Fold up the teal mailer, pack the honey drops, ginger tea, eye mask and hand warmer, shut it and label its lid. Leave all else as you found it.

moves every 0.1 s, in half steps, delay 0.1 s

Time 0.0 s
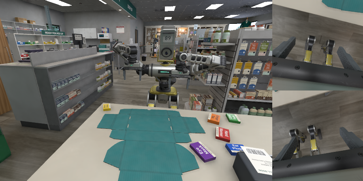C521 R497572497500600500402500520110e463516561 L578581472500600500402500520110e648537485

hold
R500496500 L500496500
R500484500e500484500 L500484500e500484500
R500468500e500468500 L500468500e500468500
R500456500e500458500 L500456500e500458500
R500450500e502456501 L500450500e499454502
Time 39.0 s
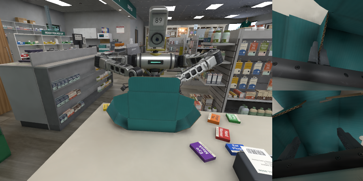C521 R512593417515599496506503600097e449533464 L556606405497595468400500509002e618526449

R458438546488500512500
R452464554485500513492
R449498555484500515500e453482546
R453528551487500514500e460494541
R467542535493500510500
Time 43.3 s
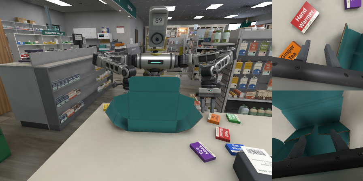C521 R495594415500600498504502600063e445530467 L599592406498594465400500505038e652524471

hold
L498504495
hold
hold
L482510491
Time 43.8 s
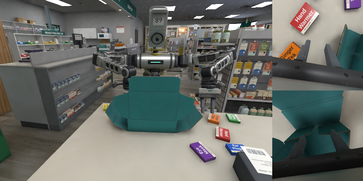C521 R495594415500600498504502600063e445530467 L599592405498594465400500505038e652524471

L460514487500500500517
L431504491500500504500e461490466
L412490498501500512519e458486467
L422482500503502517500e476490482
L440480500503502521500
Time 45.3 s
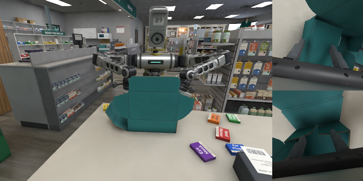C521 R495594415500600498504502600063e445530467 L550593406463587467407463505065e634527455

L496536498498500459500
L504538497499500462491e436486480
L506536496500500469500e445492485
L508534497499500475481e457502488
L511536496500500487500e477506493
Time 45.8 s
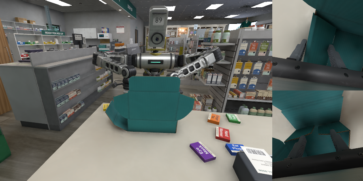C521 R495594415500600498504502600063e445530467 L551602406497594465400499505046e615523449

L508538497502500496490e495514496
R498526499504500500500 L513532495502500501485
L512526497502500501490
L512516497500500500490
L512508497500500500490
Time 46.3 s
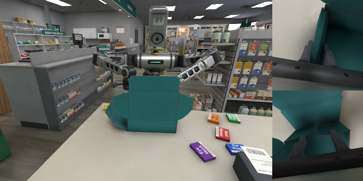C521 R495594415500600498504502600063e446530467 L554608406498594465400500506023e616525448

L511508496501500498490
L506508496501498498490
L504508497501498498492
L499508497501500498495
L497508496503500499495
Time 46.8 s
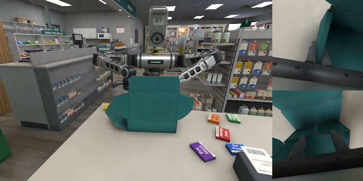C521 R495594415500600498504502600063e446530467 L555608406498594465400500505009e617525448

L499508497502500501495
hold
hold
L499508497482498500508
L499508497466498501500
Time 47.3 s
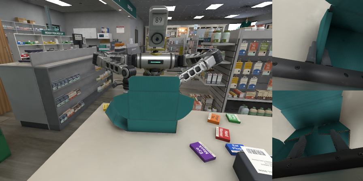C521 R495594415500600498504502600063e445530467 L555608405498593464400500506009e617525448

L498516499472500502500
L498524499490500502500
L497532501
R498528499 L499538502499500502508e489516495
L499538502e491514496
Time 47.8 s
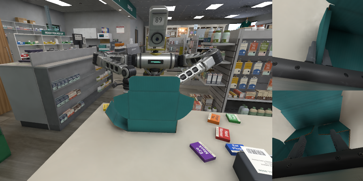C521 R495594415500600498504502600063e446530467 L555609405498587450400500505010e616525448

Le495518496
L497534501497500501500
hold
hold
hold
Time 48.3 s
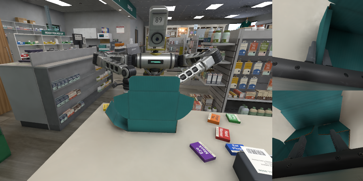C521 R495594415500600498504502600063e446530467 L555609405498587452400500505010e616525448

R490488497504492502500
R479452497501482503497
R468428493496468505496
R456434494494454508497
R446458492490446511500
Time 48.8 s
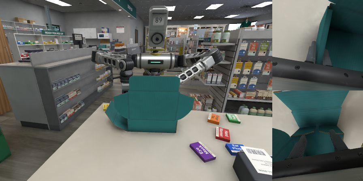C521 R488581415496600495480504598057e442525471 L555609405498588452400500505010e616525449

R444478491490444511497e470486530
R444492491492442512500
R444500491492442512496
R442504492490442511500
R444504493490442511496
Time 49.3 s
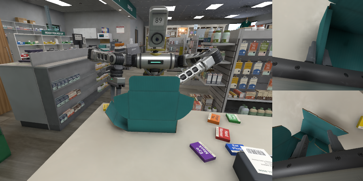C521 R474578414492598484436507576050e435524478 L555609405498588452400500505010e616525449

R444504491490442511500
R445504489490442511497
R444504491492442512500
R448508493492444512500
R457532493494454508500
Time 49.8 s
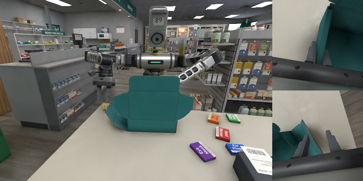C521 R459578412495595470405504530043e425527489 L555609405498588452400500505010e616525449

R467558495495466506497e485518522
R478566496496478505500
R487558496498486504500
R495536496
hold
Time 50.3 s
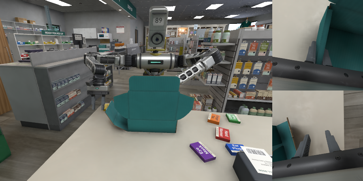C521 R452592412498594466400500505040e421533494 L555609405498588452400500505010e616525449

hold
R499504497
R502506496
R511512496
R528514493501500498515
R560504491499500493500
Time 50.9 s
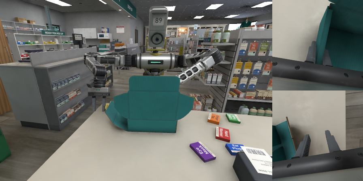C521 R455594411498594466400500505054e422533492 L555609405498588452400500505010e616525449

R584490492499500488511
R576482494500500482500
R555478496500500478500
R552480494501500476500
R561484494500500473500
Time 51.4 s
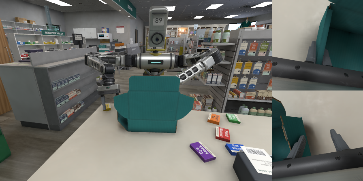C521 R474588410514593465402517505064e425533488 L555609405498588452400500505010e616525449

R572496493499500471500e508502488
R579510492500500469500
R577518493499498471500
R567522494499500475500
R554522495500500491500
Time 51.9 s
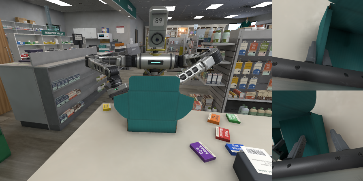C521 R494590409538585464410543505064e427536484 L555609405498588452400500505010e616525449

R543522494501498512503
R529530496502498528503
R512536497503500539496
R501536498502500541500
R495536497501500538493
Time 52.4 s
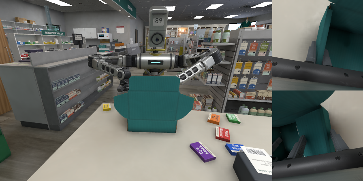C521 R501596409519592465403522504063e435534475 L555609405498588452400500505010e616525449

R490536497502502532500
R488536497501500525488
R488536497502500514500
R487536498503500504485
R483530498
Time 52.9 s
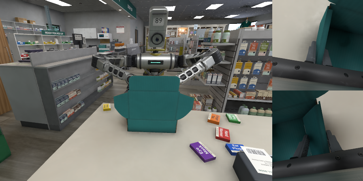C521 R497605409498594466400500505030e443534469 L555609405498588452400500505010e616525449

R485526499500500500486
R484516497500500500500
R481514498501500503490
R484514497502500505490
R486516498502500505490
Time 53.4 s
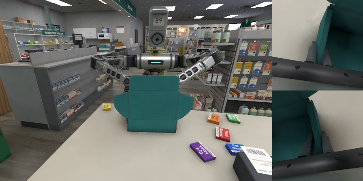C521 R496607409501594465400502505018e441535470 L555609405498588452400500505010e616525449

R488516497502500505491
R490516497502500505493
R495514497503500504495
R495514497504500502495
R495514497502500501495
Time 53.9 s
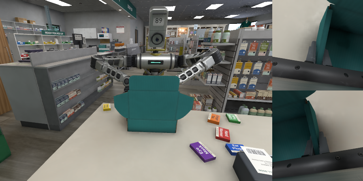C521 R495607409498594465400500505009e441535470 L555609405498588452400500505010e616525449

hold
hold
R495514497484500501508
R495516497466500501500e479506516
R496522498473500500500
R497530501491498500508
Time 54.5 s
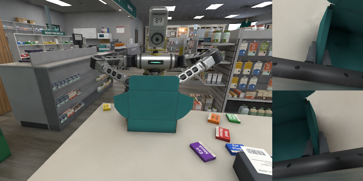C521 R494607409497587451400500506010e439536472 L555609405497588452400500506010e616525448

R499536502
R499538502
hold
hold
R498534499
